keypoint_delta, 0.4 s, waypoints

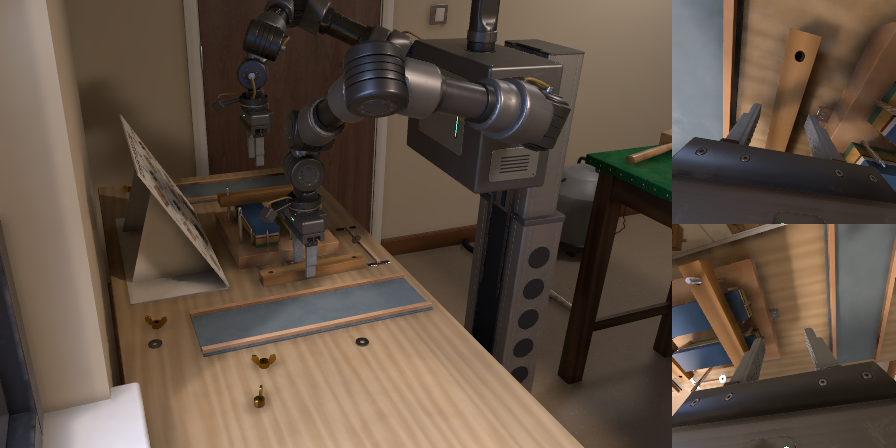R -189 511 1496, 0 100 0, -37 0 93, 56. L -53 631 1167, 1 100 0, -39 0 92, 62. Base. Camera 661, 1 42 91, 100 -2 0

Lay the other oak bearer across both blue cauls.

R500500500 L501510500498500499498500499 B500500500
